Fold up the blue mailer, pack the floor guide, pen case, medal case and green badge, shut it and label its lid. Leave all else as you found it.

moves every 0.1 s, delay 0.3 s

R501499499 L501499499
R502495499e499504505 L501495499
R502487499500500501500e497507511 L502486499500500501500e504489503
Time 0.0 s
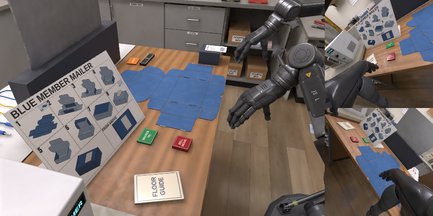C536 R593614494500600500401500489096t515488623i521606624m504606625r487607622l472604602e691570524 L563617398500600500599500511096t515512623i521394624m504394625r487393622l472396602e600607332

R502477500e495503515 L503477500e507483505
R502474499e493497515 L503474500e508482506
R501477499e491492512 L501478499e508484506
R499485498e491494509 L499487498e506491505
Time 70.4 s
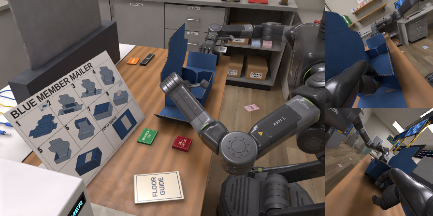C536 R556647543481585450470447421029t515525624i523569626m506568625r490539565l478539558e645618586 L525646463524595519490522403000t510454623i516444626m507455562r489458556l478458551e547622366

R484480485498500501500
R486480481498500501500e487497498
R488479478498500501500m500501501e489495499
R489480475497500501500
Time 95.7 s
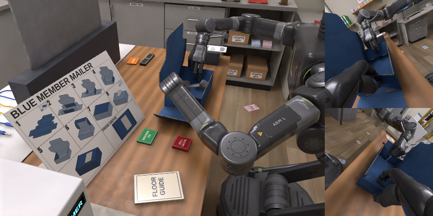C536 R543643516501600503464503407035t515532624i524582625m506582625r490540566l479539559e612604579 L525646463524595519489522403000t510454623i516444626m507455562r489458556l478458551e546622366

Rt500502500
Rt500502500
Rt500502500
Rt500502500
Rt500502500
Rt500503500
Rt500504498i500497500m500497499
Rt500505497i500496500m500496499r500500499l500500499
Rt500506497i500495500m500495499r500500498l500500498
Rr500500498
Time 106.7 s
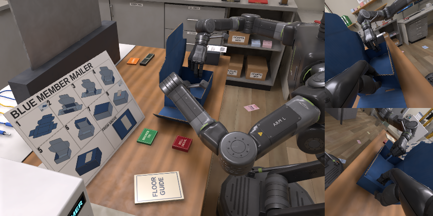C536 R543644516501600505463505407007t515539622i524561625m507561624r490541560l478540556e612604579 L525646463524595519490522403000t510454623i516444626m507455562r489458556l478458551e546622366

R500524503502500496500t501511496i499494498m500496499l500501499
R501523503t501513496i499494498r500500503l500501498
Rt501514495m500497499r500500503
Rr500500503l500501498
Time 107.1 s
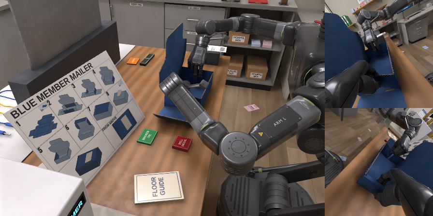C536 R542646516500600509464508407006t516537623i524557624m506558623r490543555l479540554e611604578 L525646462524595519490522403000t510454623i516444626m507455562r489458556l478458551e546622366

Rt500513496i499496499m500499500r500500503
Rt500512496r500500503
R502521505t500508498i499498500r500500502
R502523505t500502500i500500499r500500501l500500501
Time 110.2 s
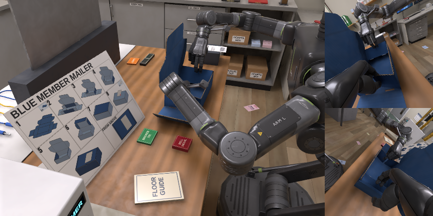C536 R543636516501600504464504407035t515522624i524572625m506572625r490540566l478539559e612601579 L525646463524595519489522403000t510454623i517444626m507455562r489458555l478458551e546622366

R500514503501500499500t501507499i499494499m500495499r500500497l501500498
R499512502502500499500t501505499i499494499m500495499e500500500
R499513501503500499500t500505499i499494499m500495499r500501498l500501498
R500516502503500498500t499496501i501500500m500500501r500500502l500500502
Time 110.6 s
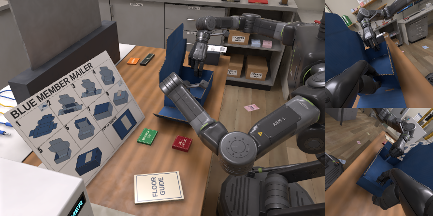C536 R544642517501600503464503407031t515526624i524571625m506571625r490540566l478539559e613604580 L525646463524595519490522403000t510454623i516444626m507455562r489458555l478458551e546622366

R500515503r500500503l500500502
hold
Rr500500505l500500501
R501513504i499500500r500500506
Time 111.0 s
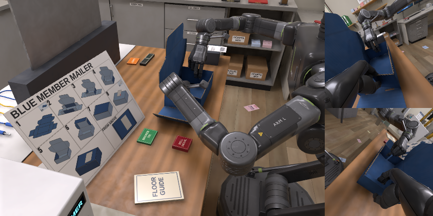C536 R543644517500600506464506407022t515530623i523567625m506567625r490541560l479540557e613604579 L525646462524595519490522403000t510454623i516444626m507455562r489458556l478458551e546622366

hold
R501510504r500500507
R501504503r500500508
R501501504501501496500r499500508
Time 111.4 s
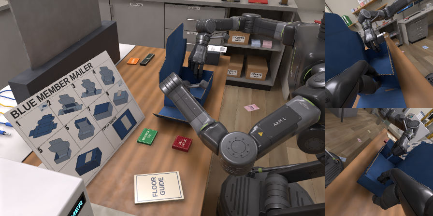C536 R543644517500600507464506407029t515525624i524569625m506569626r490541560l478539559e612604579 L525646462524595519490522403000t510454623i516444626m507455562r489458556l478458551e546622366

R501500505503501496500m500499499r499500509
R500500505504500496500i500498500m500498499r499500508
R500501504505500496500i500497500r500500506
R500504504
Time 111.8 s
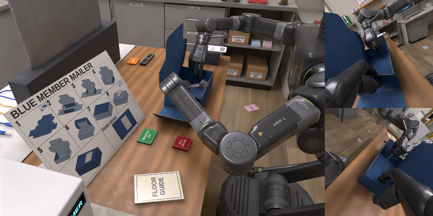C536 R544644518501600507464507407030t515525624i523570625m506570626r490540565l478539559e613603579 L525646463524595519490522403000t510454623i516444626m507455562r490458556l478458551e546622366

R500508503i500494499m500494498r500500504
R500512504501500498500i500493499
R500516504m500493498r500500503
R501518505i499493499m500493498r501501502
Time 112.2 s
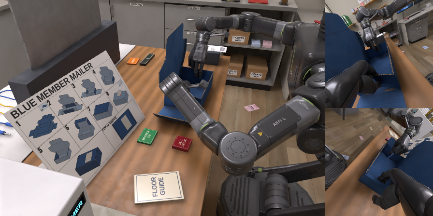C536 R544643519503599512464513408033t515525624i524573626m506573626r490539570l478539559e611602579 L525646463524595519490522403000t510454623i516444626m507455562r489458556l478458551e546622366

Ri499493499r501501502
Rm499494498r500502503
Ri499494499r500502502
hold
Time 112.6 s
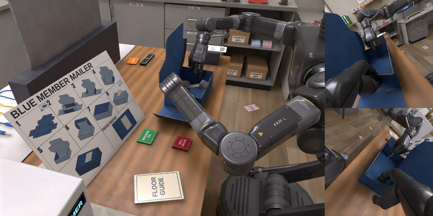C536 R544643518502599512464512408030t515525624i524570626m507570625r490538568l478539559e611602579 L525646462524595519490522403000t509454623i516444626m507455562r490458556l478458551e546622366

hold
R501510506503501495500m500495499
R501506504505501494500i499494498
R500504504507501494500r499500504
R500503504508500495500r499500504
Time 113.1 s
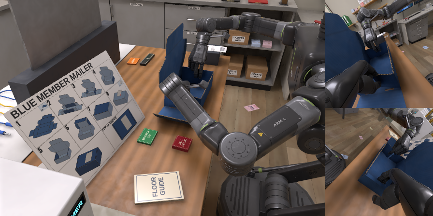C536 R544644518502599512464512407029t515525624i524569626m506569625r491540565l478539559e611602579 L525646462524595519490522403000t509454623i516444626m507455562r489458556l478458551e546622366

R500503505508500495500m500494499r499501504
R501503505507500495500
R501507505505500496500
R501510506
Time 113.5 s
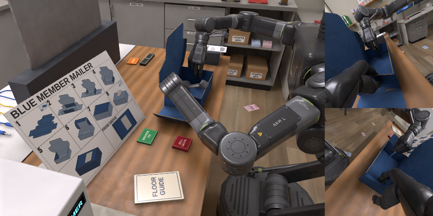C536 R544643518506598520464521409029t515525624i524569625m506569625r490540566l478539559e608600577 L525646462524595519490522403000t509454623i516444626m507455562r489458556l478458551e546622366

hold
R502510506i500493499r500500502
hold
Ri499493499m499494499
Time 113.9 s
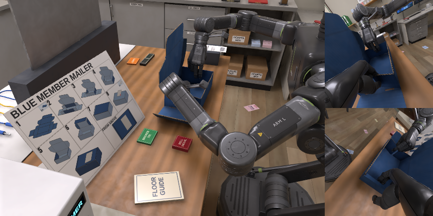C536 R544643518508597525465526410029t515525624i523570625m507569625r490540566l478539559e606599576 L524646462524595519490522403000t509454623i516444626m507455562r489458556l478458551e546622366

Ri499493499
R502511507
R502515507r500501503
R502519508e502503501
R502521508
R503521509m500497500
Ri499496499
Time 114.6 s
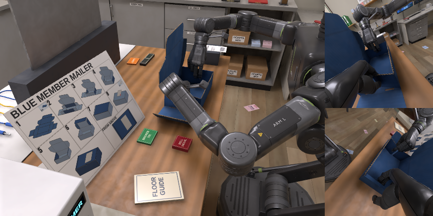C536 R543644518507597524465525410028t515525624i524568625m506568625r490540564l478539559e606600576 L524646462524595519490523403000t509454623i516444626m507455562r489458556l478458551e546622366

Rr500500508
Rm500498499
Ri500497499m501499499r500500509
R504520509i500498500r500500510
R503522509m500499500
R503524508502502495500i500498500m500499500r500500511
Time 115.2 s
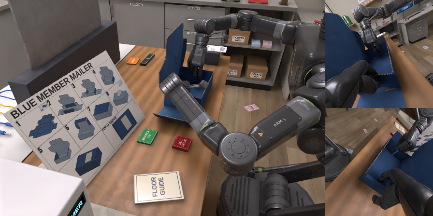C536 R543645518506597525465525410027t515525624i524567625m506567625r490540561l478539559e606599576 L524646462524595520490523403000t509454622i516444626m507455562r489458556l478458551e546622366

R503526507502502494500m500500501r500500512
R503527507i500499500r499501514
R504526508501501493500m500501500r499501516
Ri500501500r499503516
Ri500502500
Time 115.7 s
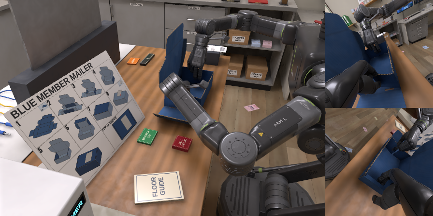C536 R543645517505596527464527411027t515525624i524567625m507567625r491539559l478539559e606599575 L525646462524595519490522403000t509453622i516444626m507455562r489458556l478459551e546622367

Ri500502500m500501500r500503517
Ri500502500r499504518
R504524508r499504519
R503525507r499504520
hold
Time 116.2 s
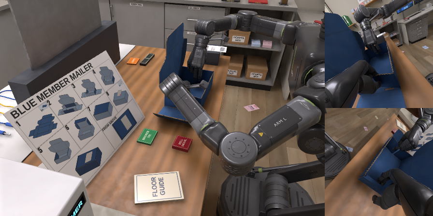C536 R543646517505596528464528411028t515525624i524568625m507568625r490539559l478539559e605599575 L525646462524595520490522403000t509453622i516444626m507455562r489458556l478458551e546622367

Rr499505520
R504519510r499504519
R501499506497501498500r500500509
R500487502496501500500r501498504
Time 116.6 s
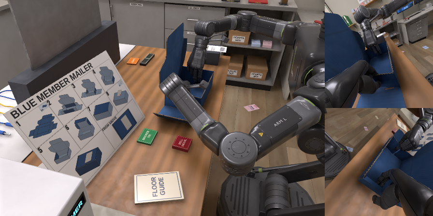C536 R543649517508595529465530411029t515525624i524569625m507569625r490542569l478539559e605600575 L524646462524595520490523403000t509453622i516443626m507455562r489458555l478459551e546622367

R499482501495501501500r501495503
R498482499493502502500r501496497
R498485497491501502500i500499500r501497495
R498489495490501503500r501498491
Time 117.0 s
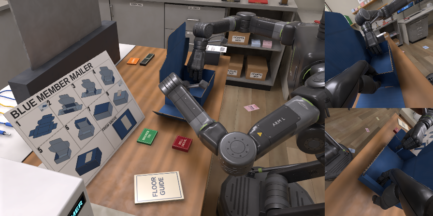C536 R544648518509596526466528410029t515525624i524569625m507569625r489545581l478539559e605601575 L524646463524595520490523403000t509453622i516443626m507455562r489458555l478459551e547622366

R498493496490500503500r500498490
R499496497493500503500r500499491
R499499499496500501500i500499500
Rt501501500
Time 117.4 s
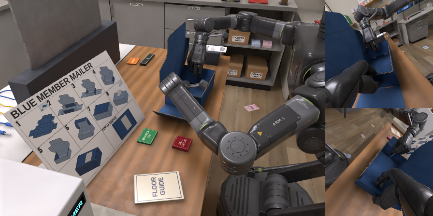C536 R543642516506599515464516408029t515525624i524569625m507569625r490541574l479539559e607601576 L524646463524595519490522403000t509453622i516443626m507455562r489458555l478459551e547622366

R499500499r500500499
hold
hold
hold
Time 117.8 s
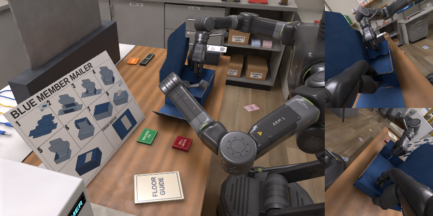C536 R543642516504599510464511407031t515523625i524569626m507569625r490540567l478539559e609602578 L524646463525595519490522403000t509453622i516443626m507455562r489458555l478459551e547622366

Rt501503499
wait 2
R505491505497502501500t501504499
R510483510495504502500
R509478512495504502500
R505480507497502501500t500499501e510491506
R501486503t499498501
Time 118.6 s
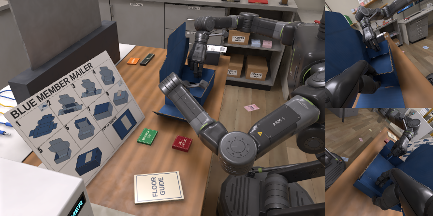C536 R543641516504600508463509407030t515524624i524569626m507569625r490540567l478539559e610602578 L524646463525595520490523403000t509453622i516443626m507455562r489458555l478459551e547622366

hold
R499500500500500500500
hold
R499500500
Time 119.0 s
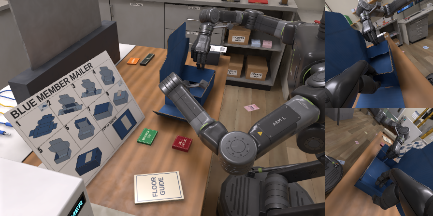C536 R546633519502600503460504409028t515526624i524568625m507569625r490540567l478539559e615599581 L524646463524595519490522403000t509453622i516443626m507455562r489458555l478459551e547622366

hold
hold
hold
hold
Rt500506500i500495500m500495500
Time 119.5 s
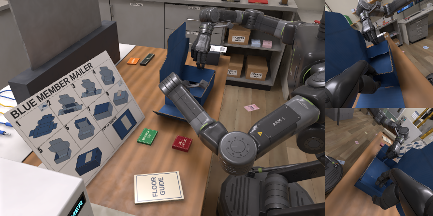C536 R546633519501600503460504409029t515525625i524568625m507569625r490540567l478539559e616599581 L524646463524595520490522403000t509453622i516443626m507455562r489458555l478459551e547622366

hold
Rt500506500i500495500m500495500
Rt500501500i500499500m500499500
Rt501508498i499495499m499496499r500500498
Rt500502500i500497500m500498500r500500499
Rt500506498i500497499m500497499
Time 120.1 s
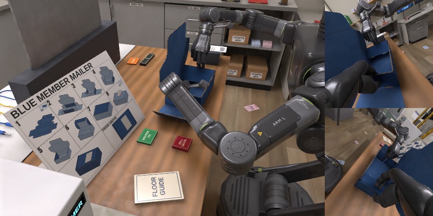C536 R546633519501600503460504409019t515530625i524564626m507564625r490540567l478539559e616599581 L524646463524595520490522403000t509453622i516443626m507455562r489458555l478459551e547622366

Rt501511496i499494498m500494498r500500497l501500498
R499503500t500498500i500501500m500499500r500500501l501500500
R498508500m500501501r500500501l500500501
R498512499t499492503
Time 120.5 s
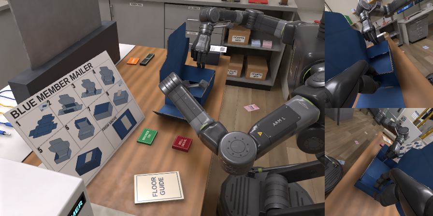C536 R546633519501600503460504409011t515535624i524560625m506561625r490540566l478539559e616599581 L524646463524595520490522403000t509453622i516443626m507455562r489458555l478459551e547622366

R498515498
R499517498m500502502
R499520498
R499521499m500505505
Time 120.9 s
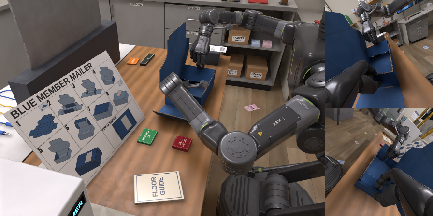C536 R546635519501600503460503409011t515534624i523561625m506559624r490540566l479539560e615600581 L524646463524595520490522403000t509453622i516443626m507455562r489458555l478459551e547622366

R499519500t500503499
R499510501i500498500m500500501
Rm500499500
Rm500498500
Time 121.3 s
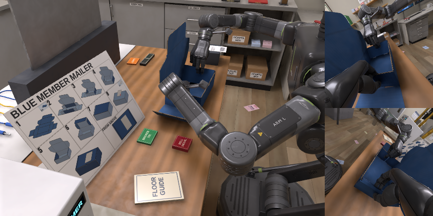C536 R545640517501600503460503409016t515532625i524562625m506563626r490540566l478539560e615602581 L524646463525595520490523403000t509453622i516443626m507455562r489458555l478459551e546622366

Ri500497500m500498499
Rm500497499
hold
Rt501510497i499493497m500491496r500500499l501500499
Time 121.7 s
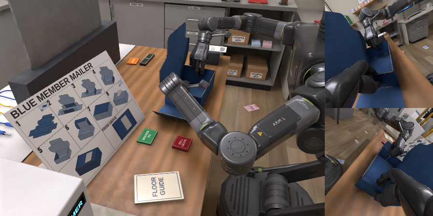C536 R545642517501600503460504409014t515533624i524562626m506563627r490540566l478539560e615603581 L524646463524595520490522403000t509453622i516443626m507455562r489458555l478459551e547622366

Rt502521492i498487495m499486493r500500497l501500497
Rt504530486i497484493m499483491
Rt504527487m499486493r500500497l501500497
Ri497487495r500500497l500500498
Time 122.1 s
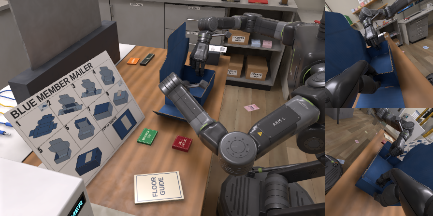C536 R545642517502600503460504409011t515535624i524560626m506561626r490540566l479539560e615603581 L524646463524595520490523403000t509453622i516443626m507455562r489458555l478459551e547622366

Rt503525489l500500498
Rr500500497l500500498
Rl500501498
R499500499r500501497l500501498
